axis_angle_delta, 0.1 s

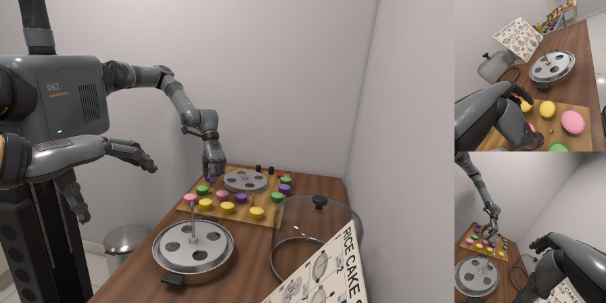R 435 -289 332, 25 44 -86, 44 75 51, 96, tips 17 -13 122, 29 106 123, 6 107 125, -18 107 121. L 442 216 109, -9 -6 -99, -66 75 2, 39, tips 16 -9 123, 27 -84 125, 6 -43 74, -13 -41 66. Base. Camera 705 -627 544, -22 91 -35, 97 24 1

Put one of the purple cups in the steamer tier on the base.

right position: 0.0 0.0 0.0
left position: -1.2 5.3 -0.7; rotation: 0.42 -0.48 0.77 3.2; gripper: 3.9; thumb: 0.0 0.0 0.0; index: 0.1 0.1 0.0; middle: 0.0 0.0 0.0; ring: 0.0 0.0 0.0
base: 0.0 0.0 0.0
